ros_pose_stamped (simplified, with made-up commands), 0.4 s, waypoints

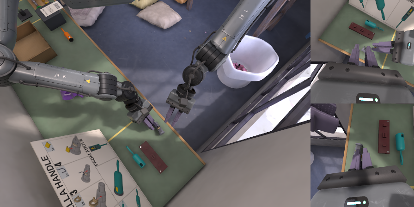R 516 123 66, 53 43 -73, 71 -70 10, 9. L 524 199 135, 55 -45 -71, -63 -77 0, 21. Base. Camera 680 122 779, -35 4 -94, 14 99 -1
right_pose: {position: {x: 0.5162, y: 0.1228, z: 0.0662}, orientation: {x: -0.851, y: -0.375, z: -0.354, w: 0.096}}
right_gripper: {position: 0.0092}
left_pose: {position: {x: 0.5235, y: 0.1988, z: 0.1352}, orientation: {x: 0.869, y: -0.312, z: 0.362, w: 0.127}}
left_gripper: {position: 0.0207}
base: {forward: 0.0000, left: 0.0000, turn_left: 0.000}

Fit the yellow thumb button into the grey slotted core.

right_pose: {position: {x: 0.4997, y: 0.1385, z: 0.0553}, orientation: {x: -0.870, y: -0.187, z: -0.452, w: 0.057}}
right_gripper: {position: 0.0082}
left_pose: {position: {x: 0.5234, y: 0.1990, z: 0.1352}, orientation: {x: 0.869, y: -0.312, z: 0.362, w: 0.127}}
